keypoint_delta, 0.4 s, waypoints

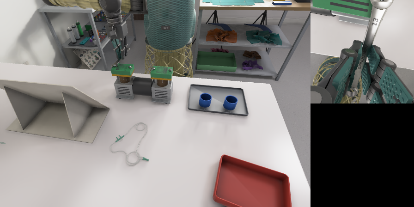R -186 428 779, 1 100 0, -95 1 31, 13. Base. Camera 603, -4 71 71, 100 5 0

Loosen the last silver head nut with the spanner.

R477499503486501510509500491 B500500500
